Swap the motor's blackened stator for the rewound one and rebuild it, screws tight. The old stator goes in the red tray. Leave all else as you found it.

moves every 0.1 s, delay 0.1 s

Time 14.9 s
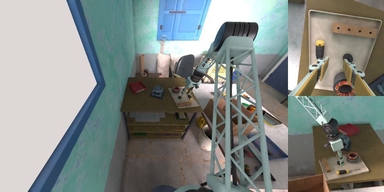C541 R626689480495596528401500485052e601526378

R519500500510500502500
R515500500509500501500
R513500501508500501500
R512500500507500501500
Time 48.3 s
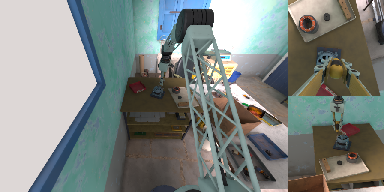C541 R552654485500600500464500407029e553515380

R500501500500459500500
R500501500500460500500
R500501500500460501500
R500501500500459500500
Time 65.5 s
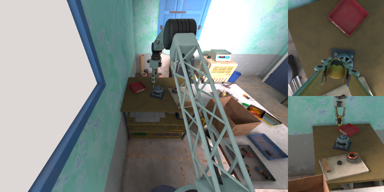C541 R531652494500600500548500588029e541524384

hold
hold
R500501500500501500500
R500503501
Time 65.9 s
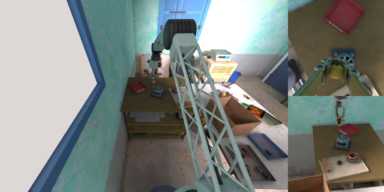C541 R531652494500600501553500585029e541524384

R500505501
R500506500
R500505500500498500500
R499503500500488500500
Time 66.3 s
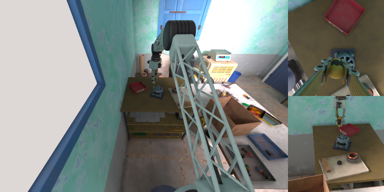C541 R531654494500600500554500584029e541525385

R499502500500480500500
R500502500500484500500
hold
hold
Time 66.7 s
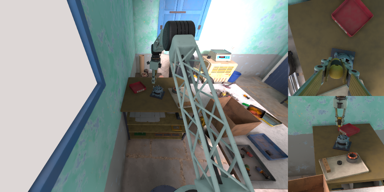C541 R531655494500600500535499594029e541525385

hold
R499502500500483500500
R499502500500466500500
R500501500500458500500
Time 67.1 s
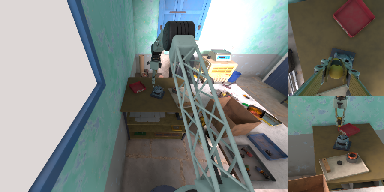C541 R531655494500600500526500596029e541525385

R500501500500458500500
R500501500500458500500
R500501500500459500500
R500501500500459500500
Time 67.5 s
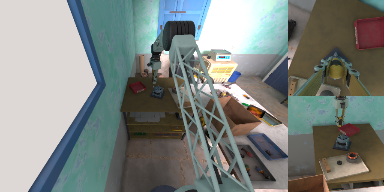C541 R531655494500600500466500594029e541525385

R500501500500459500500
R500501500500459500500
R500501500500459500500
R500501500500459500500
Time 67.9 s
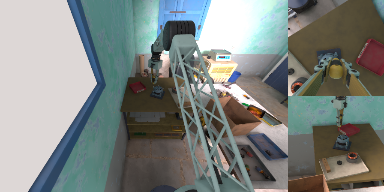C541 R531655494500600500418500557029e541525385

R500501500500460500500
R500501500500460500500
R500501500500459500500
R500501500500459500500
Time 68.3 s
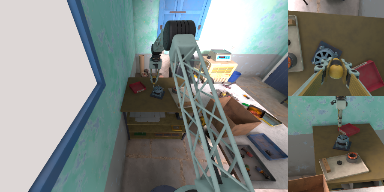C541 R531655494500600500400500500029e541525385

R500501501500459500500
R500501501500459500500
R500501501500459500500
R500501500500459500500
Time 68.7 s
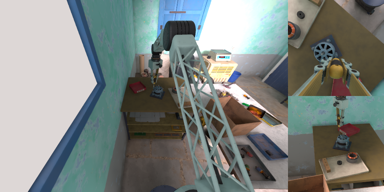C541 R531655494500600500418500442029e541525385

R500501500500460500500
R500501500500460500500
R500501500500459500500
R500501500500459500500
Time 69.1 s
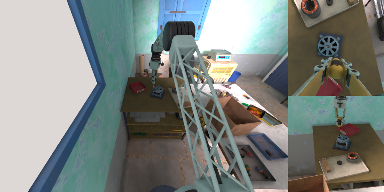C541 R531655494500600500466500406029e541526385

R500501500500459500500
R500501500500459500500
R500501500500460500500
R500501500500460500500
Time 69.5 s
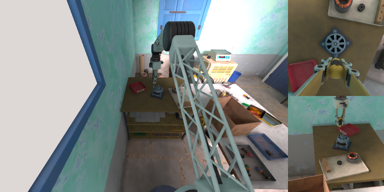C541 R531655494500600500527500404029e541526385

R500501500500459500500
R500501500500465500500
R500501500500478500500
R500500500500491500500
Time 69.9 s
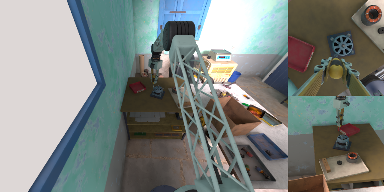C541 R531655494500600500575500434029e541525385

R500497500500501500500
R500495500500513500500
R500495500499528500500
R500497500500538500500
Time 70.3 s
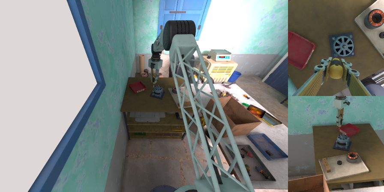C541 R531654494500600500575500434029e541525385

R500499500500540500500
R500499500500540500500
R500500500500540500500
R500500500500541500500
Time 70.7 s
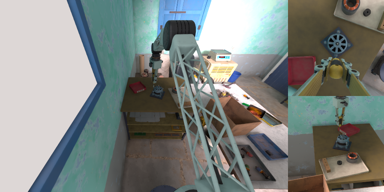C541 R531653494500600500527500404029e541525385

R500499500500541500500
R500500500500540500500
R500501500500540500500
R500500499500541500500
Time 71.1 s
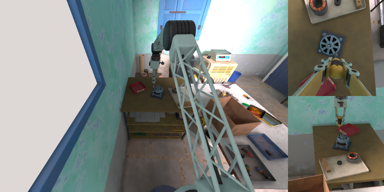C541 R531653494500600500466500406029e541525385

R500500499500541500500
R500500500500540500500
R500500500500540500500
R500500500500541500500
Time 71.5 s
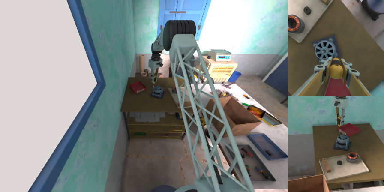C541 R531653494500600500418500442029e541525385

R500500500500541500500
R500500500500541500500
R500500500500541500500
R500499500500541500500
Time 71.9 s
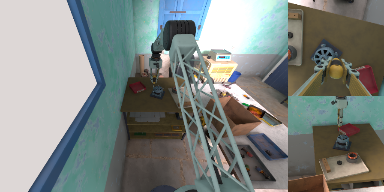C541 R531653494500600500400500500029e541525385

R499500500500541500500
R499500500500541500500
R500500500500540500500
R500500500500540500500
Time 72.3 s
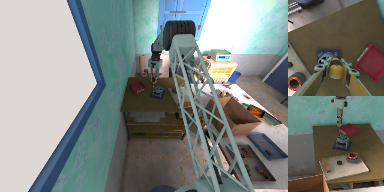C541 R531653494500600500418500558029e541525385

R500500500500541500500
R500500500500541500500
R500500500500541500500
R500500500500540500500
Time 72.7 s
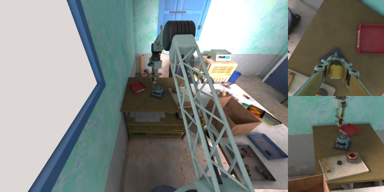C541 R531653494500600500466500594029e541525385

R500500500500541500500
R500499500501541500500
R500500500501540500500
R500502500500534500500
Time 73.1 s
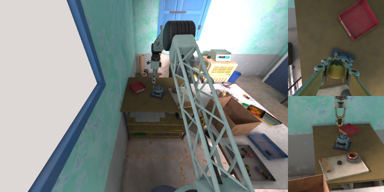C541 R531654494500600500527500596029e541525385

R500505501500525500500
R500505501500514500500
hold
R500502500500501500500
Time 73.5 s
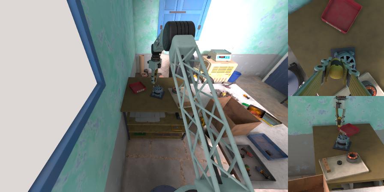C541 R531655494500600500561500579029e541526385

hold
hold
R500502499500488500500
R500502499500471500500
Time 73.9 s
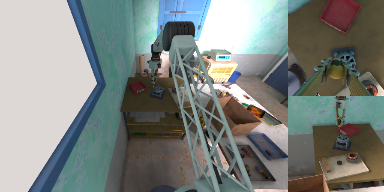C541 R531655494500600500562500578029e541526385

R500502499500461500500
R500502500500458500500
R500502500499458500500
R500502500499459500500
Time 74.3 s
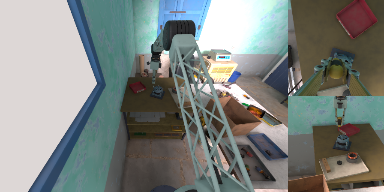C541 R531655494500600501517499599029e541525385

R500502500500459500500
R500502500500458500500
R500502500500458500500
R500502500500458500500
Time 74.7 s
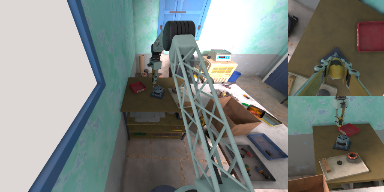C541 R531655494500600500458500591029e541525385

R500502500500458500500
R500502500500459500500
R500502500500458500500
R500502500500458500500
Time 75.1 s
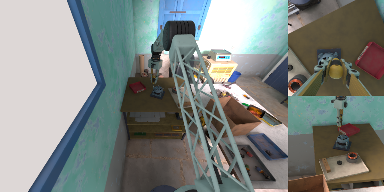C541 R531655494500600500413500550029e541525385

R500502500500458500500
R500502501500459500500
R500501500500459500500
R500502500500458500500
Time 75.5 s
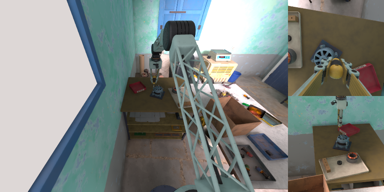C541 R531655494500600500400500491029e541525385

R500502500500458500500
R500502500500459500500
R500502500500459500500
R500502500500459500500
